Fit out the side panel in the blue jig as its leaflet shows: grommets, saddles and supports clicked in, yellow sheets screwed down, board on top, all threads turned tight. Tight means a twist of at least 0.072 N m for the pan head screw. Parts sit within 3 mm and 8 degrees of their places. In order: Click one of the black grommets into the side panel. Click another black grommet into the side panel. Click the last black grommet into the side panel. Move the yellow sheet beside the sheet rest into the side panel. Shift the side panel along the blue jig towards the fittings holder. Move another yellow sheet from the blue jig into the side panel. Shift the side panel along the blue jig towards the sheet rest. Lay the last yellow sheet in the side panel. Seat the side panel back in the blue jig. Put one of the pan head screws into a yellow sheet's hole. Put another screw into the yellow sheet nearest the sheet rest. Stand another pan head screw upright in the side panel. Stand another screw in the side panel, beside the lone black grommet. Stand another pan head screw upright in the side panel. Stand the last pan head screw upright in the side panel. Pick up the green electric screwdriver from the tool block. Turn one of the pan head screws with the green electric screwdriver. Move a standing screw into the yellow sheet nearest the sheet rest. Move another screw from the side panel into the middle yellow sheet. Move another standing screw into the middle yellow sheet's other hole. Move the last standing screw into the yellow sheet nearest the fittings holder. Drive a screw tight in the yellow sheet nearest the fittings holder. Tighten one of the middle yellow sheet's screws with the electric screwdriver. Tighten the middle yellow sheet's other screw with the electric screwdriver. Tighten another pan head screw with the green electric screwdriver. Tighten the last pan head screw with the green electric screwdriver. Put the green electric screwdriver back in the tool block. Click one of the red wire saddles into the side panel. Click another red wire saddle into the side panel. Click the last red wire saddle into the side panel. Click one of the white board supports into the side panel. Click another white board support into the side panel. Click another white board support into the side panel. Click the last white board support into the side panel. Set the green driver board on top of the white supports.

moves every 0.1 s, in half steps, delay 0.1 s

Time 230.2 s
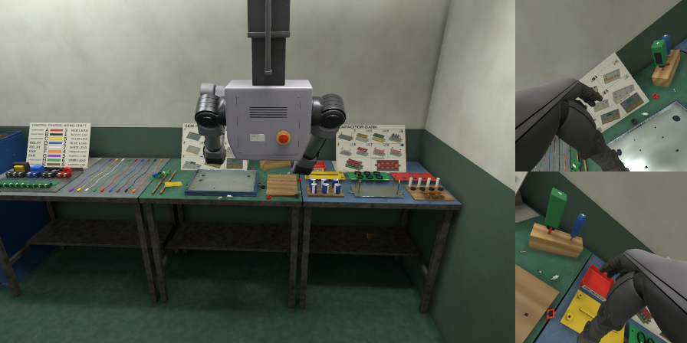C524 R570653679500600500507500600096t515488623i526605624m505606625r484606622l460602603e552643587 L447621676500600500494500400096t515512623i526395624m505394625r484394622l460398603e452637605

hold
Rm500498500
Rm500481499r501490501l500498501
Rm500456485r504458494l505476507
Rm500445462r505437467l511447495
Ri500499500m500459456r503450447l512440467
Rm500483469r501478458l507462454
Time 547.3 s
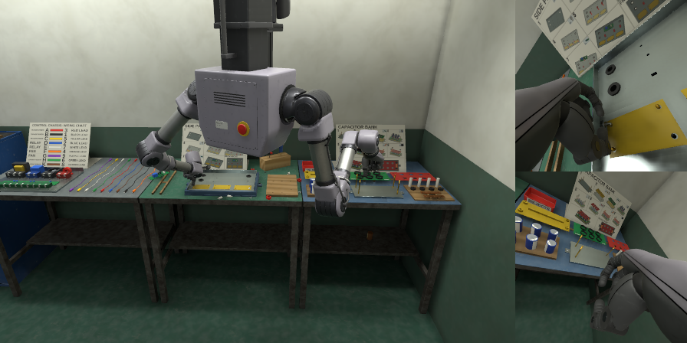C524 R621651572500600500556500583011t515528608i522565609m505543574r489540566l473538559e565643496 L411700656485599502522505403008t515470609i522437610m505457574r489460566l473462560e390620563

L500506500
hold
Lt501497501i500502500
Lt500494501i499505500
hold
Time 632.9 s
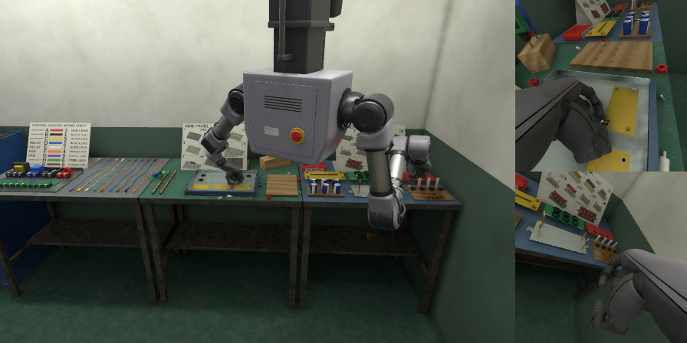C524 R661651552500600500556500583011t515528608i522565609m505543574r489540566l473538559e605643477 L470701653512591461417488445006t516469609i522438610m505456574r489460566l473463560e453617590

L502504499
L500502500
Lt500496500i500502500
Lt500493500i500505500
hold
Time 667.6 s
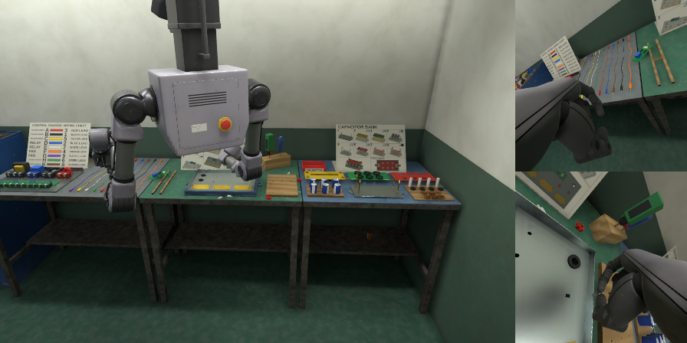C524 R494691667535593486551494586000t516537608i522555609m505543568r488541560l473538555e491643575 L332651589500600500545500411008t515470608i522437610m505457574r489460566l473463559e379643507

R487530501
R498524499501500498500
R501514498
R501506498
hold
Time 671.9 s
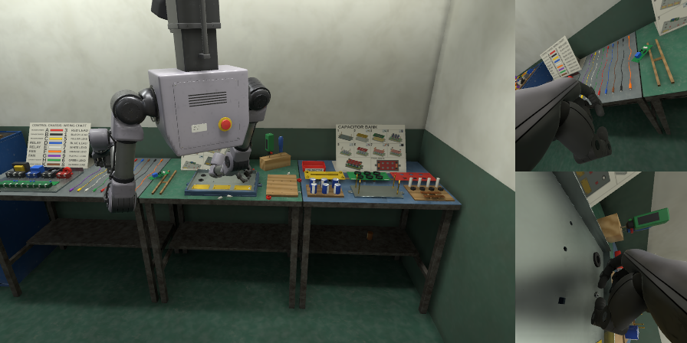C524 R488700667558579479551486585006t515532608i522562610m505543574r489540566l473537559e478637586 L332651589500600500545500411008t515470608i522437610m505457574r489460566l473463559e378643507

R501486498
R502484499504502507500
R505486497509502515500m500500501
R507488496511500521500
R508488494514500526500
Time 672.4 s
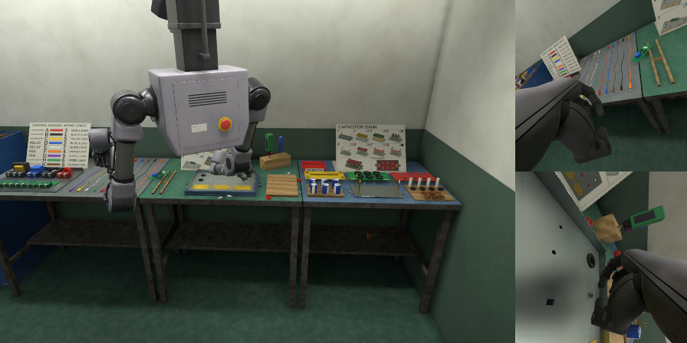C524 R489697667553583481552486584006t515532608i522562610m505543574r489540566l473537560e480639582 L332651589500600500545500411008t515470608i522437610m505457574r489460566l473463559e378643507

R510490492515502529500
R510490492515502529500
R510492494515502529500
R508492494515502529500
R505494497510500517500
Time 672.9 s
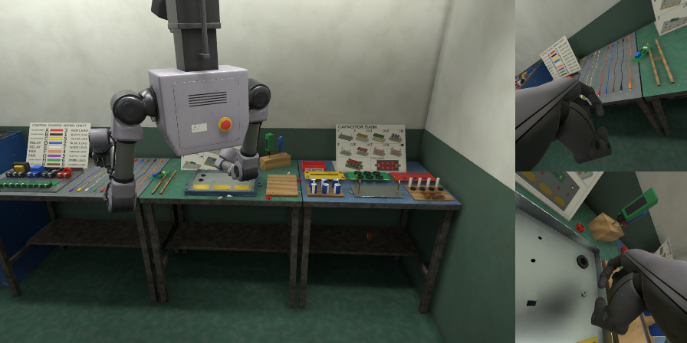C524 R490695666528596493557489582006t515532608i522562610m505543575r489540566l473537560e490643572 L332651589500600500545500411008t515470608i522437610m505457574r489460566l473463559e378643507

hold
hold
R500500500
R501496498
R497480497499494502500
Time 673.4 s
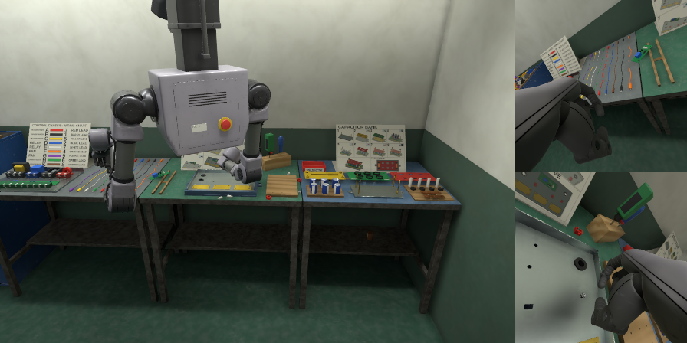C524 R490694665521598498557490581006t515532608i522562610m505543575r489540566l473537560e493644569 L332651589500600500545500411008t515470608i522437610m505457574r489460566l473463559e378643507

R492460498499488504500
R486454496497478503500
R483456494497470503500
R479456492497466505500
R479456492496466507500
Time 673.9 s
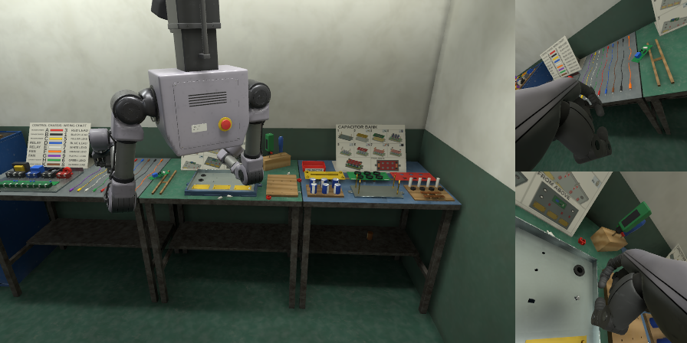C524 R488686665519598499547492588006t515532608i522562610m505543575r489540566l473537560e494645566 L332651589500600500545500411008t515470608i522437610m505457574r489460566l473463559e378643507

R481458495498468508500
R479456494498466508500
R479458492496466507500
R481458495497468505500
R481456495497466505500
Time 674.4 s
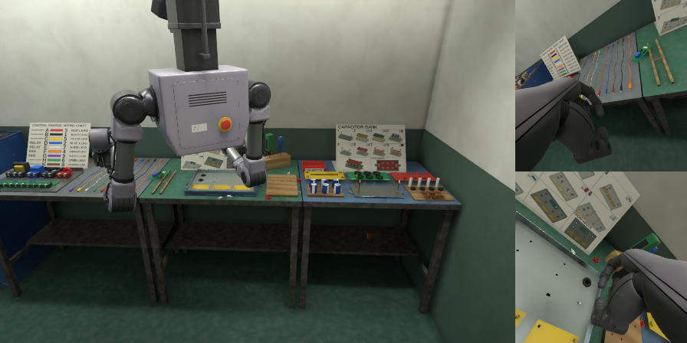C524 R481673662512599502514497599006t515532608i522562610m505543575r489540566l473537560e497645563 L332651589500600500545500411008t515470608i522437610m505457574r489460566l473463559e378643507

R479458494496466507500
R479458494496466507500
R481458495496468507500
R481456493496468507500
R481456493496466507500
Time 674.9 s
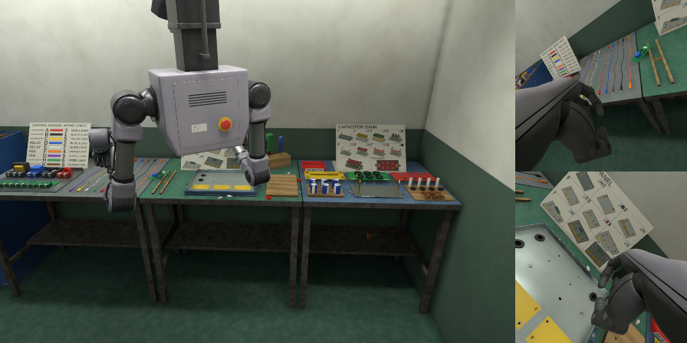C524 R476662661507600502484499599006t515532608i522562610m505543575r489540566l473537560e502645566 L332651589500600500545500411008t515470608i522437610m505457574r489460566l473463559e378643507

R481458495496466507500
R480462497496470507500
R488476497498482506500
hold
hold
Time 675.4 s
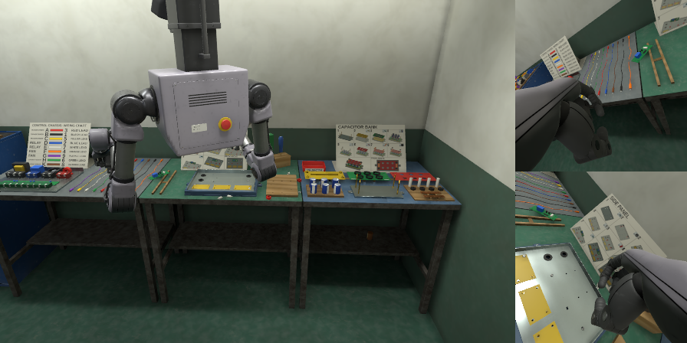C524 R470651660500600501455500589006t515532608i522562610m505543575r489540566l473537560e509643573 L332651589500600500545500411008t515470608i522437610m505457574r489460566l473463559e378643507

hold
hold
B499496495
B498490487
B497483477
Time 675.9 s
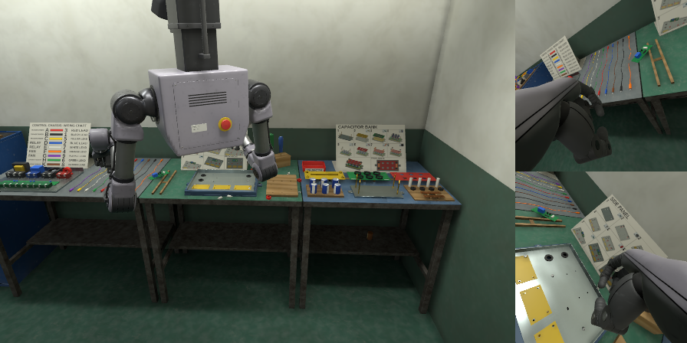C524 R471651659500600500456500590006t515532608i522562610m505543575r489540566l473537560e510643573 L333651589500600500545500411008t515470608i522437610m505457574r489460566l473463559e379643507

B496476469
B494469460
B493463452
B491458445
B490453439
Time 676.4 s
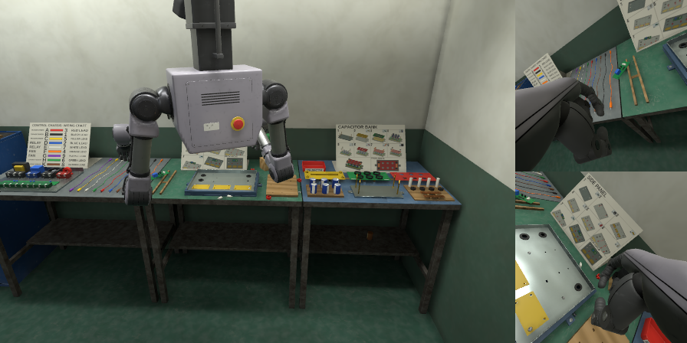C524 R503651659500600500468500595006t515532608i522562610m505543575r489540566l473537560e530643569 L357651608500600500533500406008t515470608i522437610m505457574r489460566l473463559e392643521

B489449433
B487446428
B486444425
B486442422
B486441421
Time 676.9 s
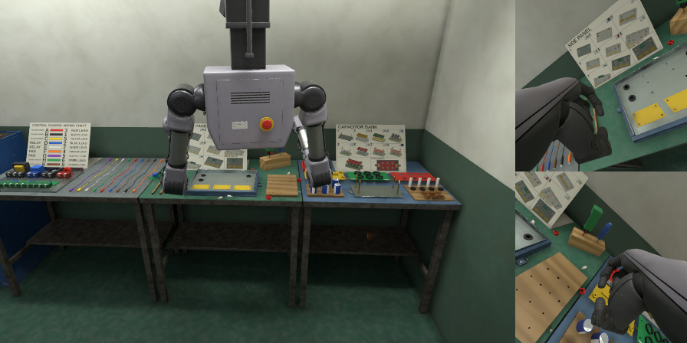C524 R567651647500600500494499600006t515532608i522562610m505543575r489540566l473537560e569643553 L412651636500600500507500400008t515470608i522437610m505457574r489460566l473463559e423643542

B486439419
B486440422
B487442423
B487443424
B488447430
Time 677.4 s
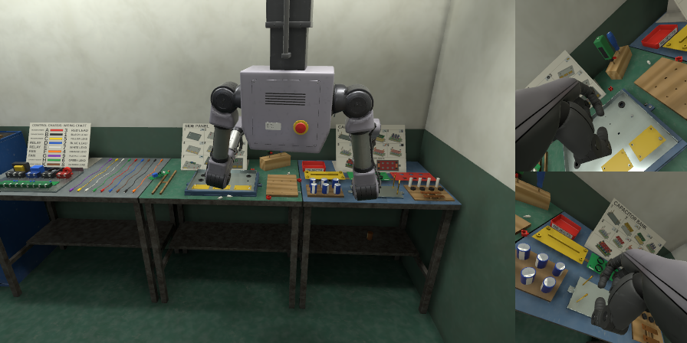C524 R633651612500600501524500597006t515532608i522562610m505543575r489540566l473537560e607643522 L482651649500600500477500403008t515470608i522437610m505457574r489460566l473463559e464643556

B489450435
B490454438
B491458444
B493465454
B494470461
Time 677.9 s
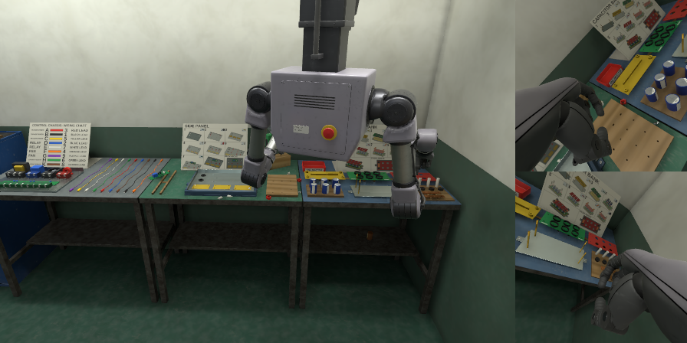C524 R674651574500600501545499589006t515532608i522562610m505543575r489540566l473537560e629643489 L535651644500600500455500411008t515470608i522437610m505457574r489460566l473463559e499643558

B495477469
B497483478
B499490487
hold
hold
